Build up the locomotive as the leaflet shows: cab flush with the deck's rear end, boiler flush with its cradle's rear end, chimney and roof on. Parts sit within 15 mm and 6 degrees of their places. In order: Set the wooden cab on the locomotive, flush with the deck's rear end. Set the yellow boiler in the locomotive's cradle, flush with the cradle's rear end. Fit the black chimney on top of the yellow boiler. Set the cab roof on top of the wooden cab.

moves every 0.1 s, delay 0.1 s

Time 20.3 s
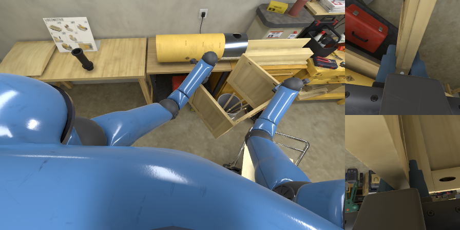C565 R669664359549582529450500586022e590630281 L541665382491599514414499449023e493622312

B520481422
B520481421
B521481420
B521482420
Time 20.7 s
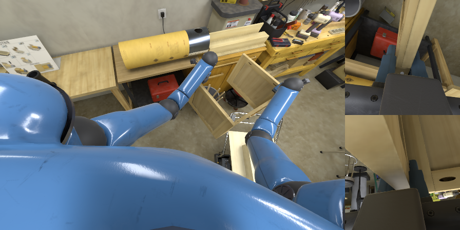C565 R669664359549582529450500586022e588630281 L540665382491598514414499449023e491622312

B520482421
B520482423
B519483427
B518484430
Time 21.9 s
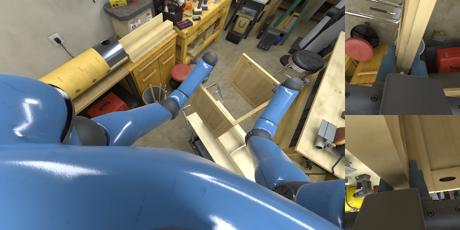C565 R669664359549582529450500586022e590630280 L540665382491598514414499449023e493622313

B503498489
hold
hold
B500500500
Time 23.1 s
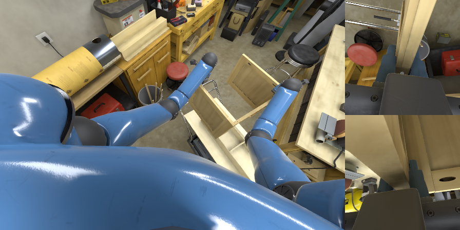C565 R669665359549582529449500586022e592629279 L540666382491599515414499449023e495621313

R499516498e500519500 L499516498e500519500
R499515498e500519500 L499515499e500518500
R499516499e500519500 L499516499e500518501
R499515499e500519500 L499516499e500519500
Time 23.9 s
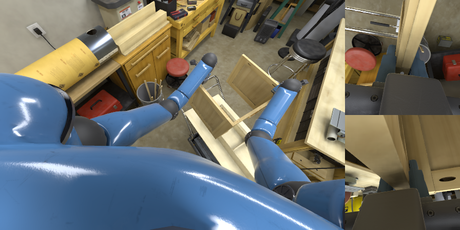C565 R669666359549582529450500586022e592629279 L540666382491598515414499449023e495622313

R499515499e500519500 L499516498e500519500
R498516499e500519500 L499516499e500519500
R499515499e500519500 L499516499e500519501
R499515499e500520500 L499516499e500519500
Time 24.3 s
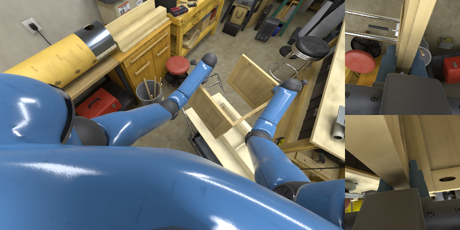C565 R669666359549582529450500586022e592629279 L540666382491598515414499449023e495622313

R499517499e500520500 L499517499e500520500
R499516499e500520500 L499517499e500520500
R499517498e500520500 L499518499e500520500
R499516499e500520500 L499516499e500519500
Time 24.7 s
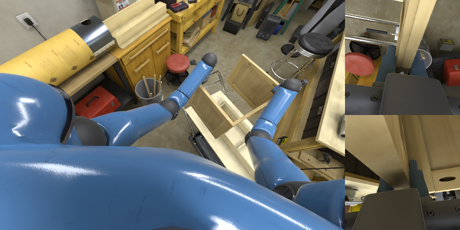C565 R669665359549582529449500586022e592629279 L540666382491599515414499449023e495622313

R498513499e500519501 L499513499e501519501
R499506499e501516501 L499508499e501516501
R499501499
L499498499
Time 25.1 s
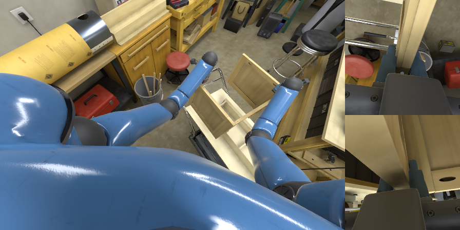C565 R669664359549582528450500586022e592629279 L540664382491599514414499449023e495622313

hold
hold
hold
R499498499
R498500500 L498500499
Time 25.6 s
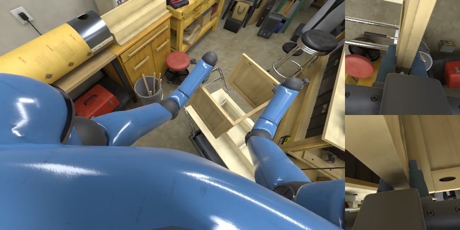C565 R669664359549582529450500586022e592630280 L540665382491598515414499449023e495622314

R497502501 L497503499
R496505502 L496506499
R496508502500499500500 L496509500500499500500
R496512501 L496512500
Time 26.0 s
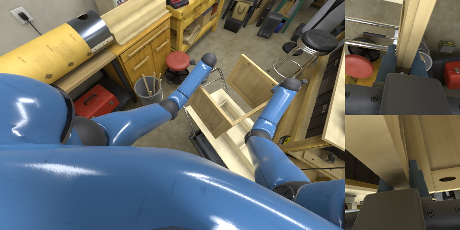C565 R668666360549582529449500586022e591630280 L539667383491598515414499449023e494623313

R497515501 L497515499
R498518500 L499519499
R499521499 L499522499
R499526498 L499526498
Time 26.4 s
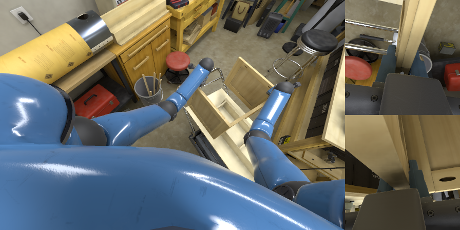C565 R667674361549582529449500586022e591631279 L538675383491598515414500448023e493625312

R499529498 L499529498
R499527498 L499528499
R499523499 L499524499
R499518499 L499519499
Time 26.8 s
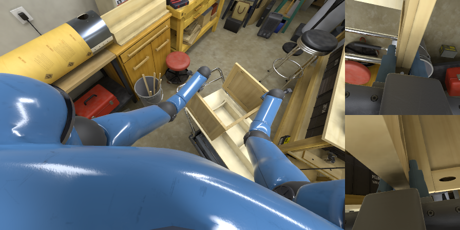C565 R667688361549582529449500586022e591630280 L538688383491598515414500449023e493625312

R499514498 L499514499
R499509499 L499509499
R499505499 L499506499
R499502499 L499503499
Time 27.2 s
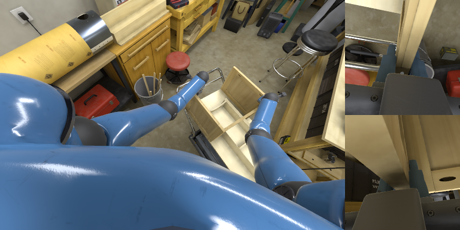C565 R667696361549582529449500586022e592629281 L538697383490599514414499448023e494624313

R498502498 L499501499
hold
R499502499
hold
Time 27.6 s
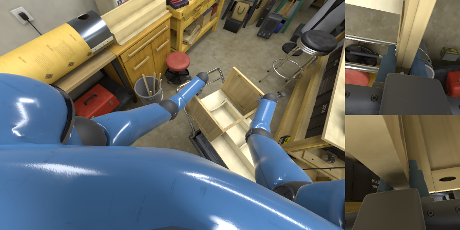C565 R668696361549582530449500586022e592629282 L539698383491598515414500448023e494623314

hold
R499504499500500501539 L500502499500500500539
hold
hold
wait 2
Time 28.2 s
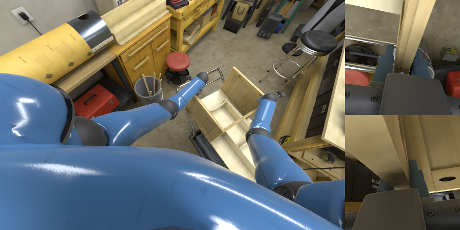C565 R668696362549582530449500586022e593628282 L539698383491599515414500448035e495623314

R500500500500500500500
hold
hold
R500496500 L499496500
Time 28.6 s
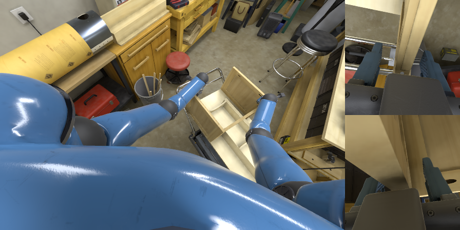C565 R667697361549582529449500586061e592628282 L539698383491599515414500448062e494623314

R500491500 L500491500
R500483499 L500483500
R500475499500501501500 L500474500500499500500
R501469500502503503500 L498470502499496498500
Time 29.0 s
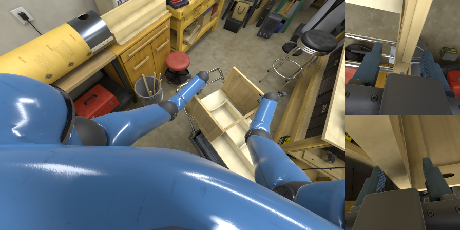C565 R667693361549582529448500586061e592630281 L539694383491598515414500448062e494624313

R501468500506507506500 L496470504498493496500
R501474500509513511500 L495474507497488493500
R502482501512518515500 L494480510496482490500
R502486501515521519500 L492486513495478487500
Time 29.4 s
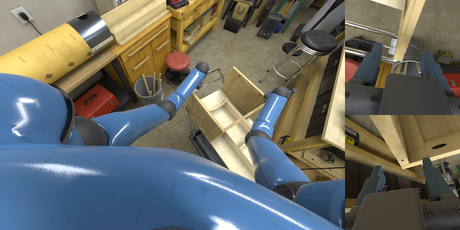C565 R668681361544584531460488591061e593630280 L537681385496599512421504439062e492625314

R502487501516523521500 L490488515494476486500
R502487501516524522500 L490488516494476486500
R502485502516524523500 L490486516494475486500
R501483502515524524500 L488484516493475485500
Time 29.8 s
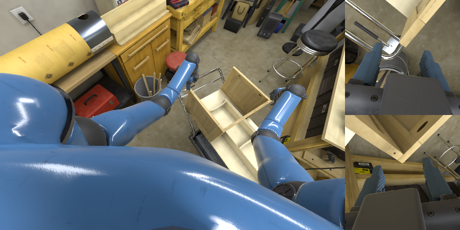C565 R669675362529587539501459591061e598627279 L533675391514599505449511415062e485624319

R501482501514524525500 L487483516492476485500
R502479501513523525512 L486482516491476485511
R502477502512522526500 L485479517490475485500
R502474501512522527533 L484477518490476485533
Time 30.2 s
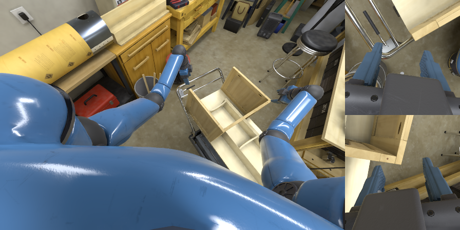C565 R669667362512585551550451571061e604624278 L528668399535594502488507401062e477623324

R502472500511522528500 L482475517490477484500
R502469499511521529500 L480473517489477484500
R502466498510519529500 L478472517488477483500
R502464496509518530500 L476469516487477483500
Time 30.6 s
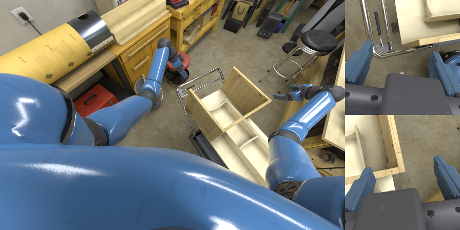C565 R670654363496577564587471540094e610620276 L520657406555583505525489404094e468623327

R502462495508517532500 L473468515486478483500
R503460493508516533500 L471466515486479481500
R503456490507515533500 L469464514485480480500
R502454487506513534500 L466461512484481480500
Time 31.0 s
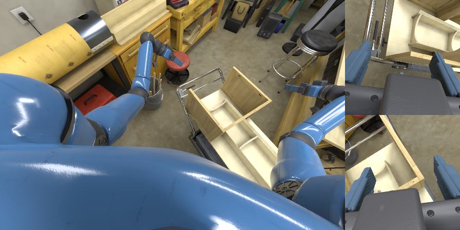C565 R672637361481562576598514513094e617615273 L508643414574567511548460422094e458622330

R503451485506510534500 L463459511484482480500
R503450482505508534500 L460458509484483480500
R502450480504506535500 L458457506484485479500
R501450477503504534500 L457457503485487478500
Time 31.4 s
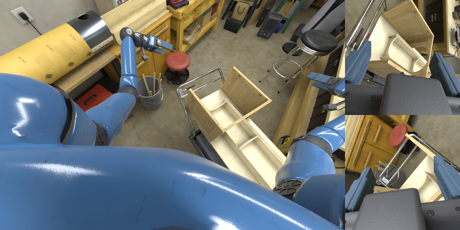C565 R673616354467541585579561501094e623611268 L491625419587545520549428451094e447621330

R501450474502502532500 L456457500485488479500
R501451471501500531500 L455457497485490479500
R501453469500498530500 L455458494485492479500
R500457470499497527500 L458462493487494481500
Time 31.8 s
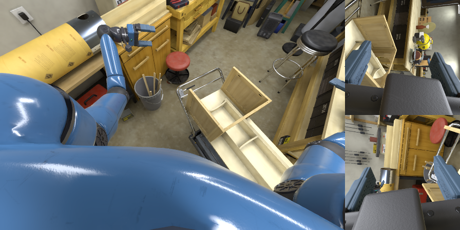C565 R673593342455519587539592500094e629606262 L471605419593521529528407478094e435621329

R499463473499496523500 L463467492489496483500
R499472479500496517500 L471475493492497487500
R500481485500497511500 L481483495495498491500
R500489492500498506500 L490491497497499495500
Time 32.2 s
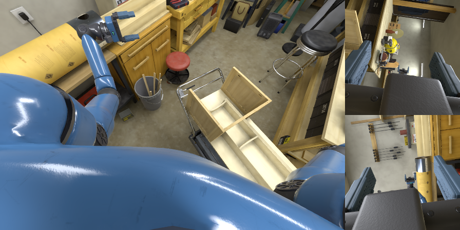C565 R673577331447503585505600500094e633603258 L455591416594503534504400497094e427620327

R500496497 L496496499
hold
R500500500500500500500
hold
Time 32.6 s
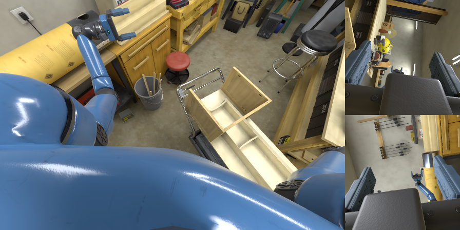C565 R673574328445500584500600500094e634602257 L452588415594500535500400499094e425620326

B501502502
B504508508
B508516517
B512525526
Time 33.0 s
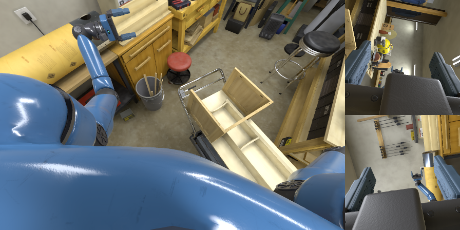C565 R673574328445499584499600500094e633602256 L452587415594500535500400499094e426620327

L495504504 B516533534
B519540541
B522546547
B524551553
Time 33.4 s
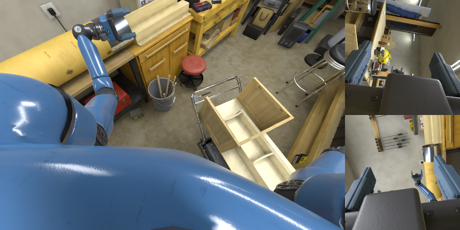C565 R673574328445500584500600500094e636602252 L452588415594500535500400499094e429620326

B525555558
B526558561
B527560562
B527561563
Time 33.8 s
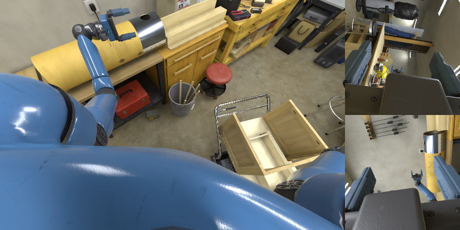C565 R673574328445500584500600500094e636602251 L452588415594500535500400499094e430620326

B526560563
B526559561
B525555558
B524551554
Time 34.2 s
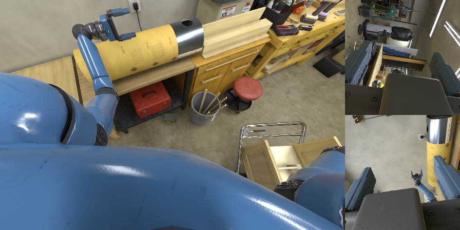C565 R673574328445500584500600500094e637602251 L452588415594500535500400499094e431620325

B521546548
L502498498500500500500 B519540542
B516533535
B512525527
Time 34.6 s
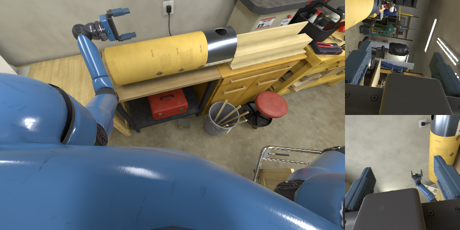C565 R673574328445500584500600500094e636602253 L452589415594499535500400500094e429620325

B508517518
R503501496 B505508509
B503500506
B505491512
